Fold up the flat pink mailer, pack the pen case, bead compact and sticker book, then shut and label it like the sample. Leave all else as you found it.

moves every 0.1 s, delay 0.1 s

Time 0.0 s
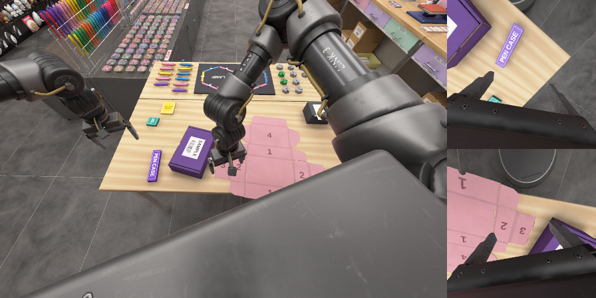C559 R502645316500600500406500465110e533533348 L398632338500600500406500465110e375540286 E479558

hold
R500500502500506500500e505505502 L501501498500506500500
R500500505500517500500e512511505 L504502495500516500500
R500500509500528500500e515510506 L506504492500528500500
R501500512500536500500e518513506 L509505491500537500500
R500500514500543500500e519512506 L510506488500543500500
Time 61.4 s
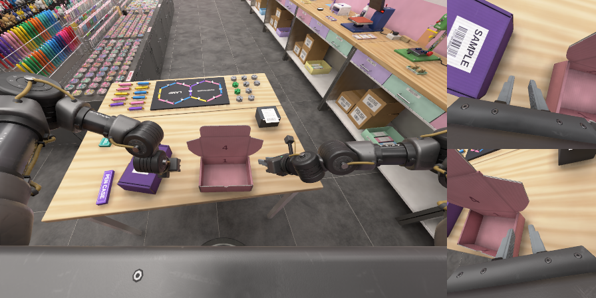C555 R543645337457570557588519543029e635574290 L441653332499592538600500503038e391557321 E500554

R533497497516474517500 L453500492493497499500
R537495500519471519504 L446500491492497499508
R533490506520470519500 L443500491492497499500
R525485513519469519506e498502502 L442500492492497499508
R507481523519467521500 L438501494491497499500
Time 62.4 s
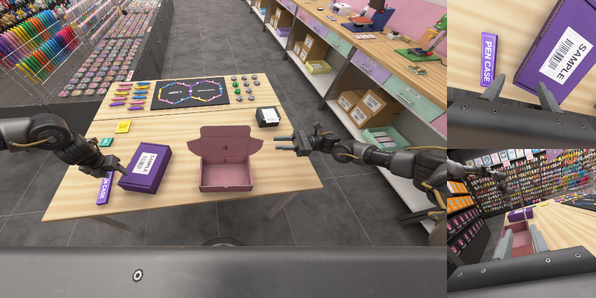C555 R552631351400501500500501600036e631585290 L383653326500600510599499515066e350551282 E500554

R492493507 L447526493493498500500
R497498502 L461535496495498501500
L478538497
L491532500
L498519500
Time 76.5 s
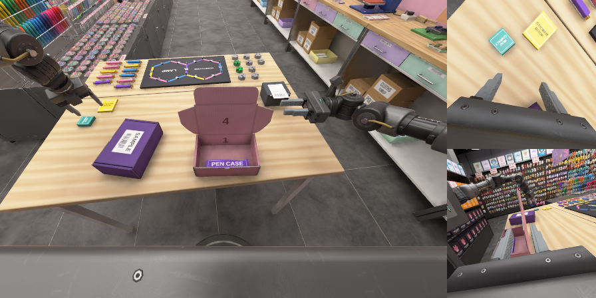C555 R549588354400500498498500600036e638564290 L358611382490594532585491552084e366531300 E500554

L447519518509534509500e490529495
L454529515508528508500
L467536512506521506500
L483536507504512504500
L493531503
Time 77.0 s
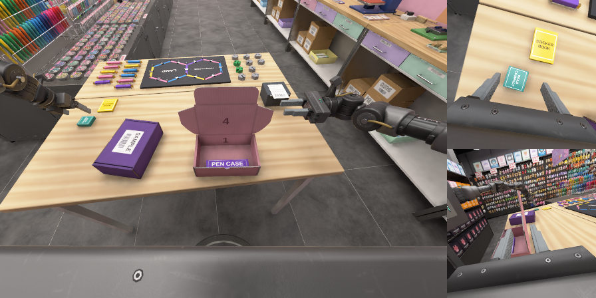C555 R549588354400500498498500600036e638564290 L336624390498588547600500505084e363545300 E500554

L499517501
hold
L501501500
hold
L500502500
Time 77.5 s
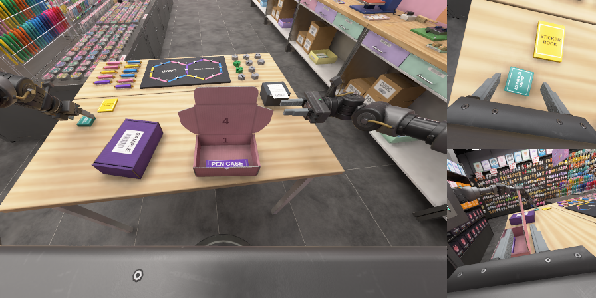C555 R549588354400500498498500600036e638564290 L335630390498588548600501504084e364552302 E500554

L499508500500502500500
L498515500500504500500
L498516500
L499513500
hold
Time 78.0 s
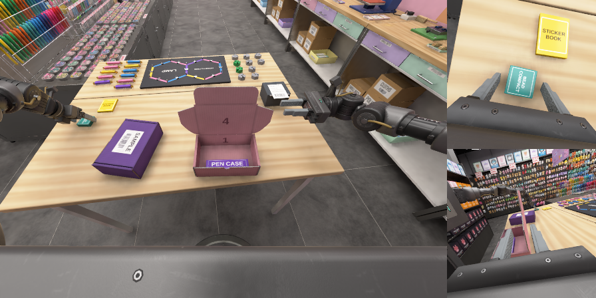C555 R549589354400500498498500600036e638564290 L334636390499588548600500500084e366556303 E500554

hold
hold
L500500500500500500468
hold
hold
hold
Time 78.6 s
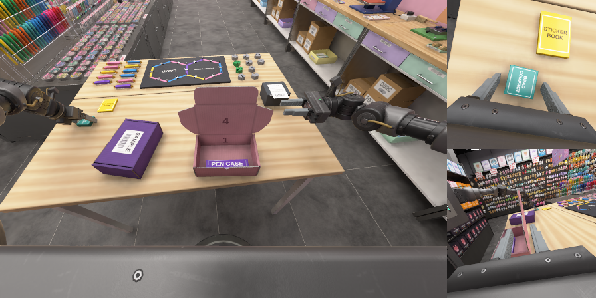C555 R549588354400500498498500600036e638564290 L334637390499588548600500500078e366557303 E500554

hold
hold
hold
hold
L501485499
L503469498
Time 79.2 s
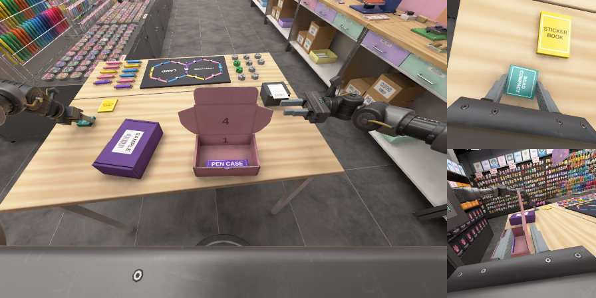C555 R549588354400500498498500600036e638564290 L334636390499588548600500500057e366557303 E500554

L510455494
L521452488
L536458479
L549470471
L557483467
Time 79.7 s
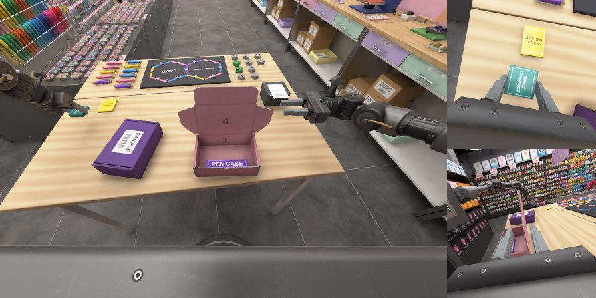C555 R549589354400500498498500600036e638564290 L345616384499587548600501501057e357542293 E500554

L560492466
L562498465
L562500465
L562501465
L562501466
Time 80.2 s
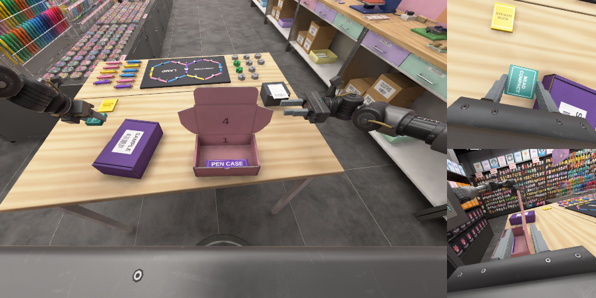C555 R549588354400500498498500600036e638564290 L378612364499587549600501501057e349539279 E500554

L562501465
L562501465
L562501465e519485528
L562501466e529477538
L563501467e541472547
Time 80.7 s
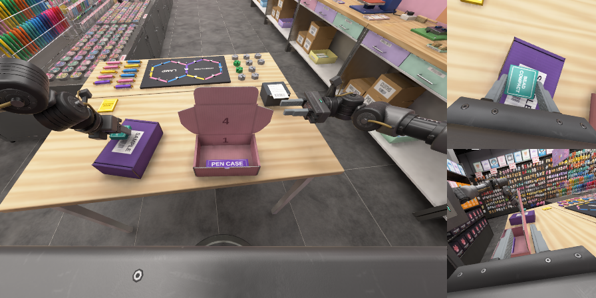C555 R549588354400500498498500600036e638564290 L406612348499587549600501500057e354535286 E500554

L565501470e557472556
L567501476e575469560
L569501482e593465557
L570500490e603463545
L570500496e601472532
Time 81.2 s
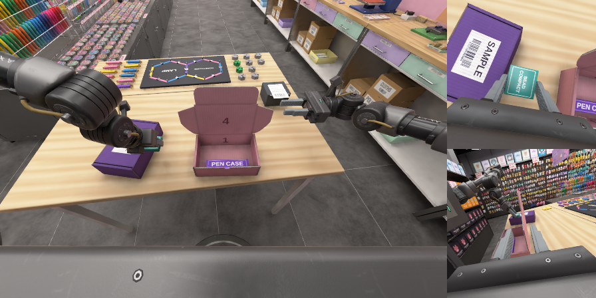C555 R549588354400500498498500600036e638564290 L443612335499587548600501500057e398516316 E500554

L569500503500499499500e588484520
L569500507500499499500
L569501510
L568502511
L567509511
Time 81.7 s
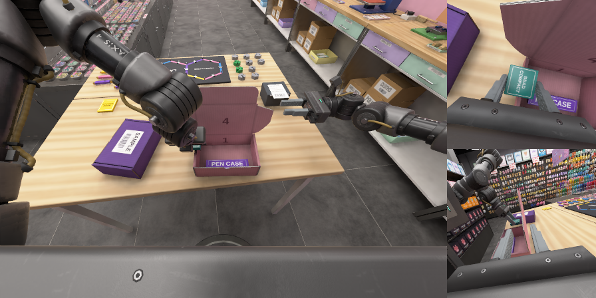C555 R549588354400500498498500600036e638564290 L475613337499588548600501502057e431512322 E500554

L563518510e556520501
L550532508e548530503
L534541506
L517542503e517542508
L505536502
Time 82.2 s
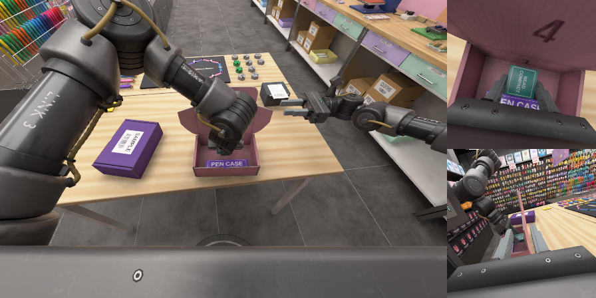C555 R549589354400500498498500600036e638564290 L501627341499588548600501502057e457525323 E500554

L499524501
L499513500500500500510
L499505499500500500508
hold
hold
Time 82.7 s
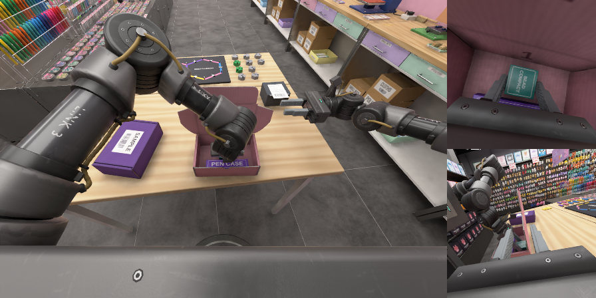C555 R549588354400500498498500600036e638564290 L502636341499588548600500501065e460535325 E500554

hold
hold
L500500500
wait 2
L499484500
L496468500
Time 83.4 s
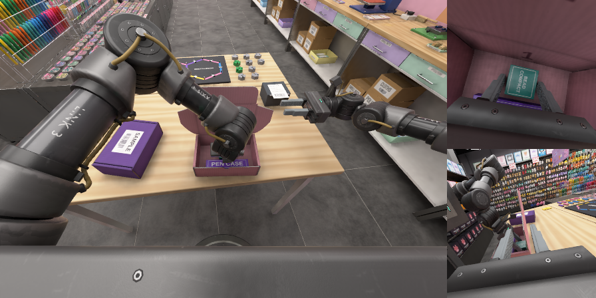C555 R549588354400500498498500600036e638564290 L502634341499588548600500501065e459534325 E500554

L487456498
L475454495e473457494
L457461493e465451490
L442472491e454458491
L434485489e445476495
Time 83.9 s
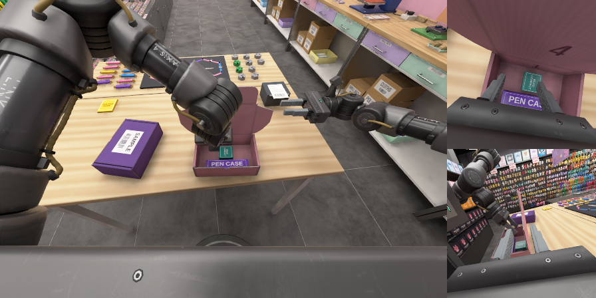C555 R549588354400500498498500600036e638564290 L489615339499587548600500501065e449517323 E500554

L431494489500500500506e438490497
L429500489e433498496
L429500490499500500510e427502490
L429499495500499500500
L430500501500499501505
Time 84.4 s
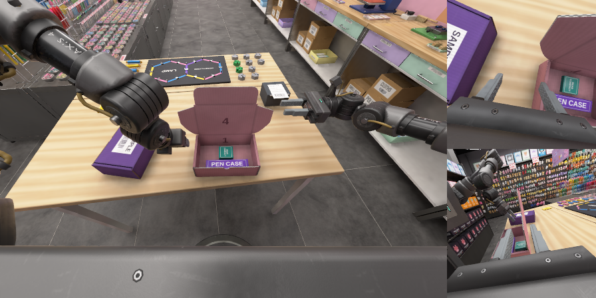C555 R549589354400500498498500600036e638564290 L453612334500588548600500501076e416510320 E500554

L431501510501499501500
L434501519501499500505
L437500528501498500500e419535450
L439499534501498500504
L441500538
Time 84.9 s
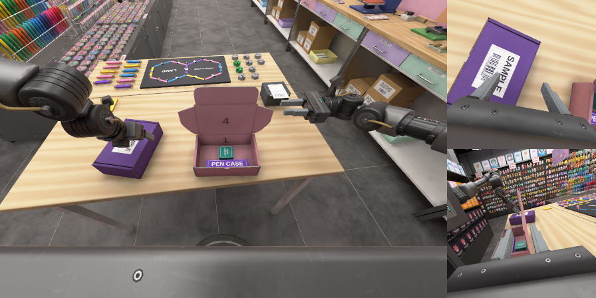C555 R549588354400500498498500600036e638564290 L417612346498587549600500504090e365526297 E500554

L443500541501499501505
L444500543501499501500
L445499543502499501505e488510486
L444499543502499500500e494506493
L445499543502499500500
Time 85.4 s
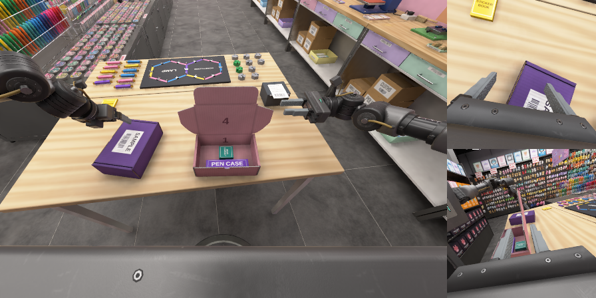C555 R549588354400500498498500600036e638564290 L390613365497586550600500505100e354534287 E500554

L444500543
L446500544501499501500
R500500500 L447503544502498501500
L449508543
L455520537
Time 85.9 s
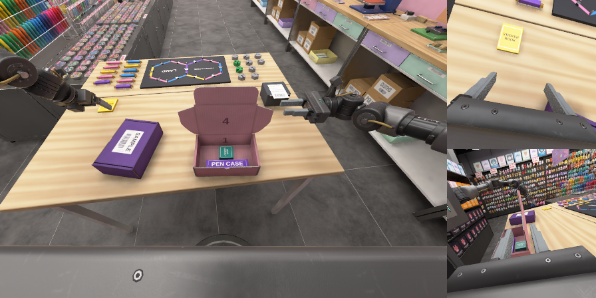C555 R549588354400500498498500600036e638564290 L361614387496585552600500508100e357537291 E500554

L465529529
L479535518
L493532510
L501520504
hold
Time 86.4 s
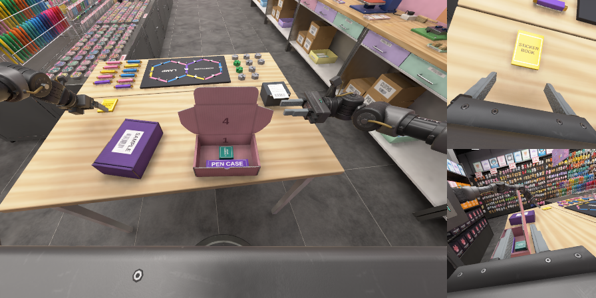C555 R549589354400500498498500600036e638564290 L348628398496585552600500508100e366548303 E500554

hold
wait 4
L501500500
hold
hold
hold
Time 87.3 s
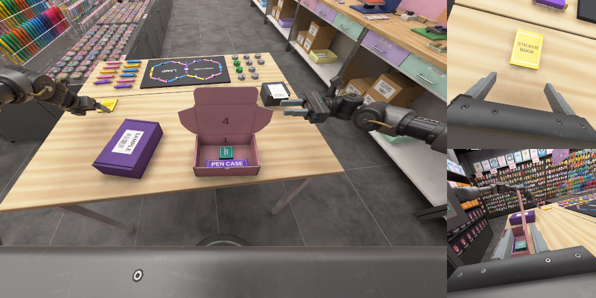C555 R549589354400500498498500600036e638564290 L349629398495585552600500508100e366550303 E500554

B504500500
B517500500
B533500500
B544500499
B545500499
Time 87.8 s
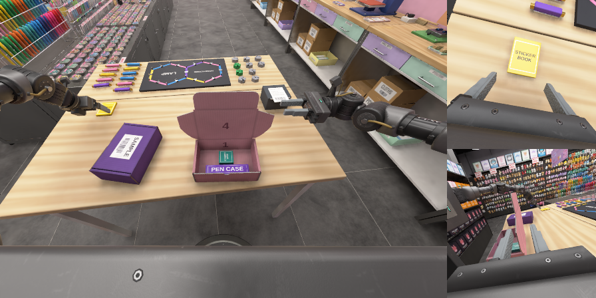C554 R549588354400500498498500600036e638564290 L349629398495585553600500508100e366550304 E500554

B537500500
L500497497 B521500500
hold
hold
L500496496501499500500
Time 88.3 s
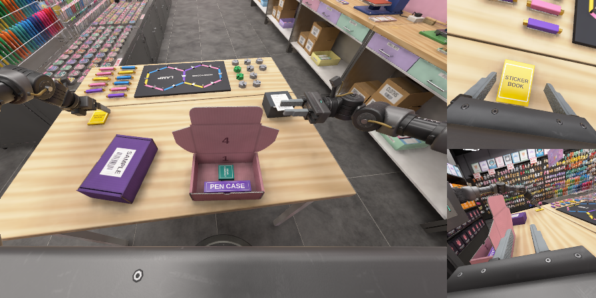C555 R549589354400500498498501600036e638564289 L349629398495585552600500508100e366549303 E500554

hold
hold
hold
hold
L496509500
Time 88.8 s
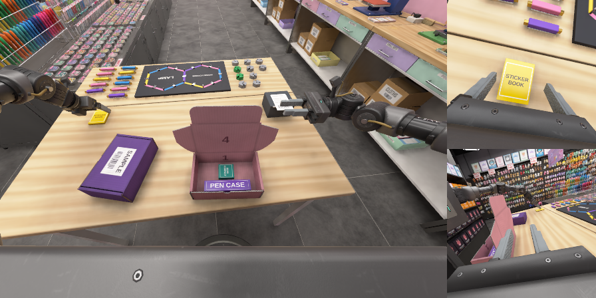C555 R549589354400500498498501600036e638564289 L349629398495585552600500509100e366550303 E500554

L492521503501499500500
L494522504
L497513502
hold
hold
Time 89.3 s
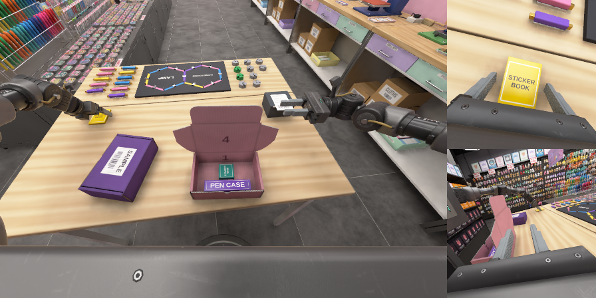C555 R549589354400500498498500600036e638564289 L347636399495585553600500510100e368555305 E500554

hold
L500500500500500500470
hold
hold
hold
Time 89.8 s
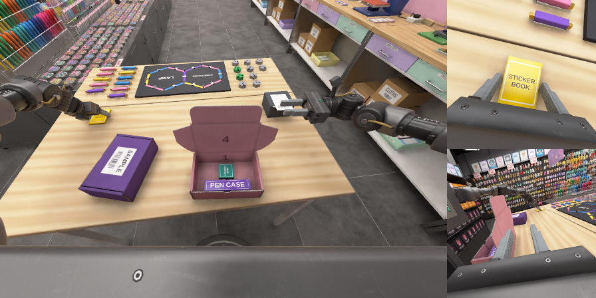C555 R549589354400500498498500600036e638564290 L347636399495585553600500510075e368555305 E500554

L500500500
hold
L500500500500500500495
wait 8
L499493499
L499484499
L500471499
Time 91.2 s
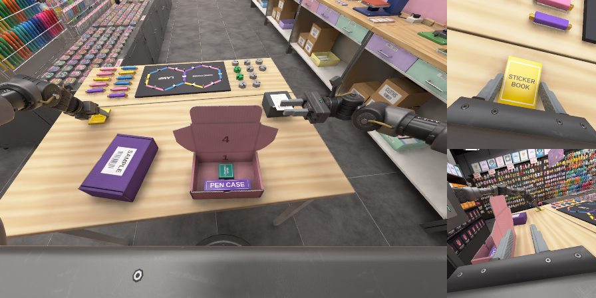C555 R549589354400500498498500600036e638564290 L347635399495584553600500510074e368555305 E500554

L501464500
L501474500
L500490500
hold
hold
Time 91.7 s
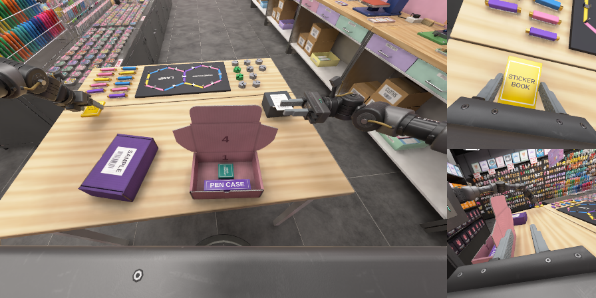C555 R549589354400500498498500600036e638564290 L346624399495585553600500510074e366547303 E500554

hold
hold
B496500500
B483500500
B467500500
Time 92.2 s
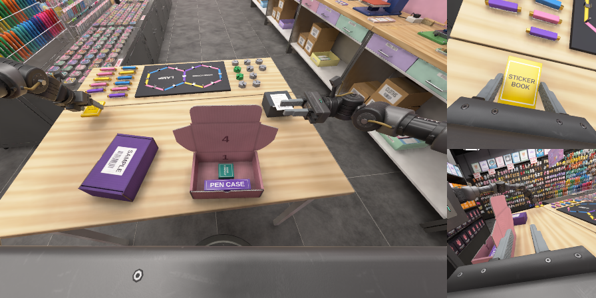C555 R549589354400500498498501600036e638564290 L347624399495585553600500510074e366547303 E500554

B456500500
B455500500
B463500500
B480500500
hold
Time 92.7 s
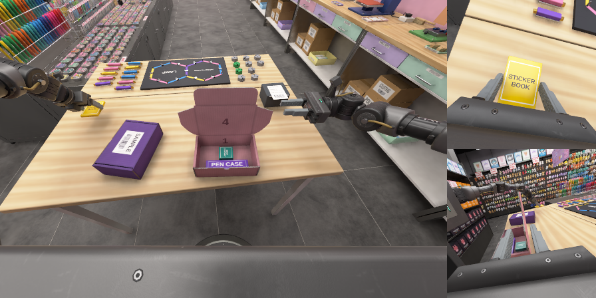C554 R549588355400500498498500600036e638564293 L346623400495584554600500510074e366548307 E500554

hold
hold
L500497497
hold
hold
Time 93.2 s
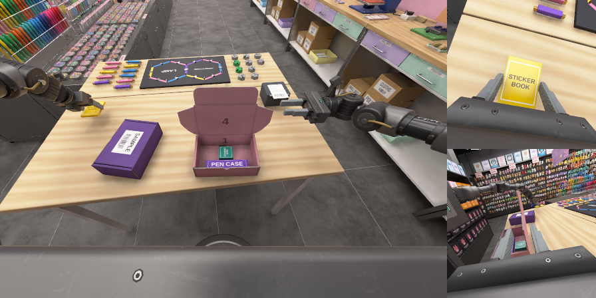C554 R549588354400500498498500600036e638564290 L347624399495584553600500510074e366548304 E500554

hold
hold
hold
L504485496
L511474492
